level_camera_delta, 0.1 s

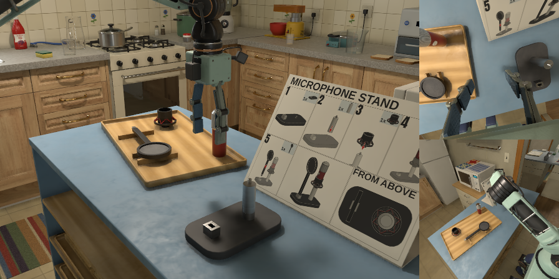R -2 331 877, 1 100 -1, 58 -1 -81, 78. Base. Camera 490, 0 37 93, 100 0 0

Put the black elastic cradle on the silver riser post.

R470501558500456501500 B500500500
